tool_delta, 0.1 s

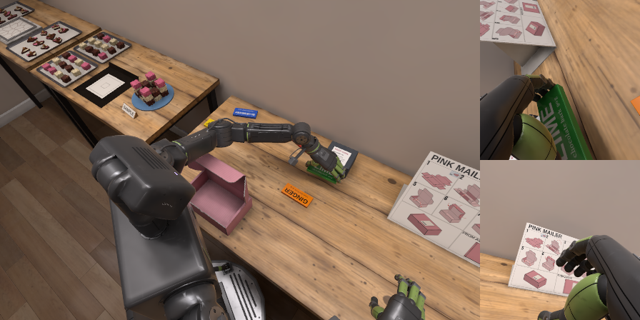R 297 745 147, 25 76 60, 69 -57 44, 64, tips 16 7 125, 21 86 125, 4 86 125, -13 86 122, -27 89 109. L 263 951 629, 11 98 14, -83 1 56, 96, tips 15 22 117, 22 -115 119, 4 -115 120, -13 -114 117, -28 -106 101. Base. Camera 1842, -6 80 60, 100 8 0

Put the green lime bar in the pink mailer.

R500500500t501500499i500500500m500500500r500500500l500500500 L496500478t498496501i500509504m500503501r500504502l500498499 B500500500
